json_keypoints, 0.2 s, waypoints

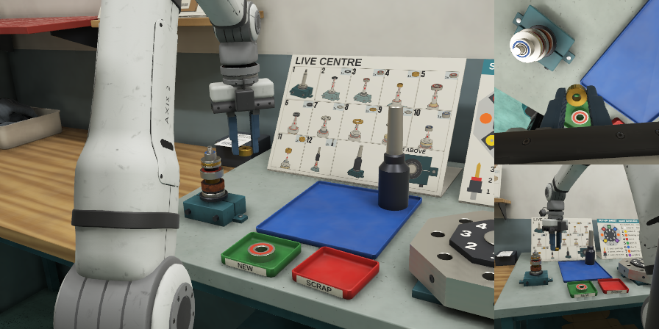R 526 204 157, 0 0 -100, 72 -69 0, 26. Base. Camera -218 -379 446, 75 58 -32, 60 -80 -6
{"arm": {"points": [526.6, 203.9, 277.5, 509.8, 219.6, 157.5, 542.7, 187.8, 157.5]}, "base": [0.0, 0.0, 0.000]}

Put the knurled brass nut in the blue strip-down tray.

{"arm": {"points": [525.7, 186.3, 256.1, 519.5, 194.3, 136.1, 531.4, 178.2, 136.1]}}
